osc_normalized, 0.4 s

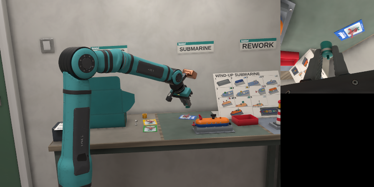R 394 -659 932, 31 -52 -79, 87 50 1, 20. Base. Camera -933 0 1310, 94 -27 -20, -29 -96 -5

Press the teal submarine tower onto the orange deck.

[-0.514, -0.453, 0.011, -0.003, 0.004, -0.771, 1.00, 0.000, 0.000, 0.000]
